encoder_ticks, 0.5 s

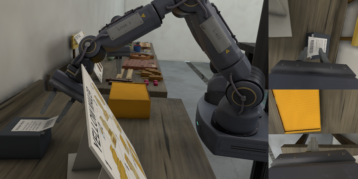R joints -17 44 -6 68 -13 76 -84, 556 -120 127, -7 3 -100, 98 20 -6, 0. L joints -13 40 -36 81 -26 30 115, 627 404 105, 43 38 -82, 82 22 53, 39. Torso joints 419. Base. Camera 284 1014 394, 16 -94 -29, -98 -18 5
1853,2547,1981,2826,1899,2913,1090,0,1896,2506,1637,2971,1753,2392,3356,39,419,0,0,2048

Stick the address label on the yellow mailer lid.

1853,2547,1981,2826,1899,2913,1090,0,1896,2506,1637,2971,1753,2391,3356,0,419,0,0,2048
